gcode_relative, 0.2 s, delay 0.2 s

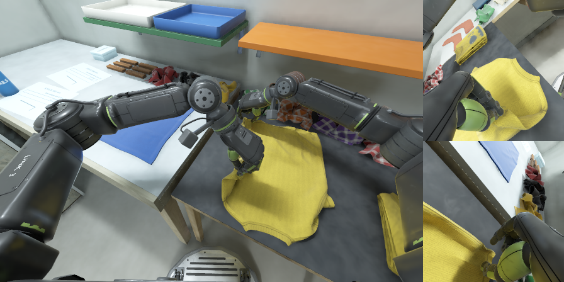R 610 -136 35, 22 -9 -97, 41 91 1, 18, tips 15 23 125, 16 70 126, 7 44 75, -10 40 66, -22 39 60. L 325 -74 99, -2 -3 -100, 44 90 -3, 0, tips 12 -46 123, 21 -44 123, 3 -53 128, -13 -47 122, -28 -49 109. Base. Camera 101 0 476, 66 1 -75, 2 -100 0

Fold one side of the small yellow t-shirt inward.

T1 G91 G1 X0.6 Y1.4 Z-7.2 A-0.5 B1.6 C0.0 S18.7
